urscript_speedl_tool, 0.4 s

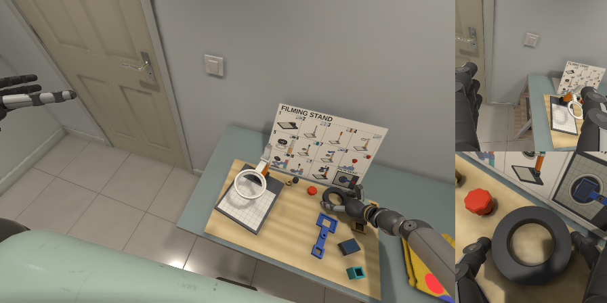R 456 841 377, -25 71 66, 94 0 35, 103, tips 0 -63 146, 23 100 131, 0 58 148, -23 100 132. L -387 297 381, 51 36 78, 86 -23 -45, 126, tips 0 76 145, 23 -74 147, 0 -74 147, -23 -74 147. Base. Camera 1633, 0 80 60, 100 0 0

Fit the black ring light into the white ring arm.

speedl(in_tool([0.000, 0.000, 0.001, 0.00, 0.00, 0.00]), a=5) # right
rq_move(75) # right
set_thumb([0.000, 0.011, -0.001]) # right
set_index([0.000, -0.001, 0.000]) # right
set_middle([0.000, -0.014, -0.002]) # right
set_ring([0.000, -0.001, 0.001]) # right
speedl(in_tool([0.000, 0.000, 0.000, 0.00, 0.00, 0.00]), a=5) # left
rq_move(0) # left
set_thumb([0.000, 0.000, 0.000]) # left
set_index([0.000, 0.000, 0.000]) # left
set_middle([0.000, 0.000, 0.000]) # left
set_ring([0.000, 0.000, 0.000]) # left
set_base([0.000, 0.000, 0.000])
